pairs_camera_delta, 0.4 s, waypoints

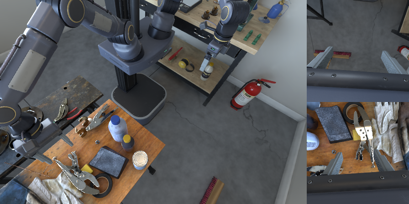R -329 174 520, 22 69 69, -65 63 -43, 70. L 261 -190 698, -7 51 86, 63 -64 44, 110. Camera 717, 7 -51 -86

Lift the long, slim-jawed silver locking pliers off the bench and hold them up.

R: position x=-15 y=+55 z=+32 rotation rx=-4.2 ry=+3.7 rz=-2.2 | L: position x=+0 y=+0 z=+0
